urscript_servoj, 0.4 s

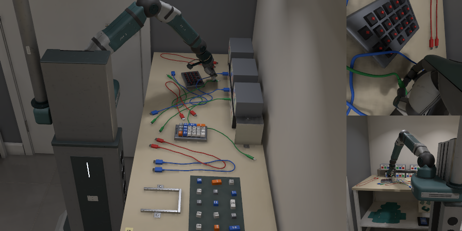R joints 56 49 92 9 -72, 385 -541 29, -34 -52 -78, 92 -1 -39, 1, tips 19 34 107, 19 53 109, 7 45 63. Torso joints 665. Base. Camera -1439 -417 1184, 80 4 -60, 5 -100 0
servoj([0.9858, 0.8481, 1.6078, 0.1510, -1.2594])
rq_move(254)
set_thumb([0.019, 0.034, 0.107])
set_index([0.019, 0.053, 0.109])
set_middle([0.007, 0.045, 0.063])
set_torso([0.665])
set_base([0.000, 0.000, 0.0000])

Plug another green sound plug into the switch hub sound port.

servoj([0.9994, 0.8945, 1.5376, 0.1718, -1.2624])
rq_move(255)
set_thumb([0.019, 0.043, 0.102])
set_index([0.021, 0.043, 0.102])
set_middle([0.007, 0.045, 0.064])
